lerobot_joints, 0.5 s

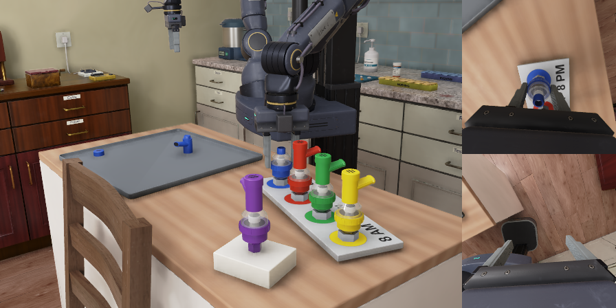R joints 11 -1 9 109 -21 73 4, 351 -294 236, 0 0 -100, 0 -100 0, 110. L joints 100 34 57 87 -46 62 -133, 262 625 67, 1 0 -100, -99 16 -1, 47. Torso joints 534. Base. Camera 620 1621 421, -23 -93 -30, -97 25 -3
{"right_j1.pos": 11.3, "right_j2.pos": -1.2, "right_j3.pos": 9.1, "right_j4.pos": 108.9, "right_j5.pos": -20.9, "right_j6.pos": 72.6, "right_j7.pos": 4.3, "right_grip.pos": 100, "left_j1.pos": 99.8, "left_j2.pos": 33.8, "left_j3.pos": 56.6, "left_j4.pos": 87.3, "left_j5.pos": -45.7, "left_j6.pos": 61.8, "left_j7.pos": -133.1, "left_grip.pos": 43, "t1.pos": 534.2, "forward.pos": 0.0, "left.pos": 0.0, "turn_left.pos": 0.0}

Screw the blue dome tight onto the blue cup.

{"right_j1.pos": 11.3, "right_j2.pos": -1.2, "right_j3.pos": 9.1, "right_j4.pos": 108.9, "right_j5.pos": -20.9, "right_j6.pos": 72.6, "right_j7.pos": 4.3, "right_grip.pos": 100, "left_j1.pos": 99.2, "left_j2.pos": 33.8, "left_j3.pos": 55.8, "left_j4.pos": 87.1, "left_j5.pos": -45.6, "left_j6.pos": 61.8, "left_j7.pos": -131.2, "left_grip.pos": 52, "t1.pos": 534.1, "forward.pos": 0.0, "left.pos": 0.0, "turn_left.pos": 0.0}
